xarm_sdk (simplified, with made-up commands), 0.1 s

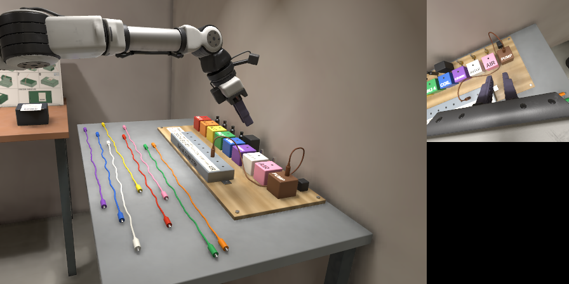R 957 22 216, 53 11 -84, 19 -98 -1, 22. Base. Camera 839 -816 443, 4 94 -33, 100 -2 6
arm.set_servo_cartesian([957.2, 21.6, 216.4, -179.5, -32.6, 10.9])
arm.set_gripper_position(166)
base.move(0.0, 0.0, 0.0)

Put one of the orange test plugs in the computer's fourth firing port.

arm.set_servo_cartesian([928.3, 52.5, 221.2, -179.6, -24.4, 5.4])
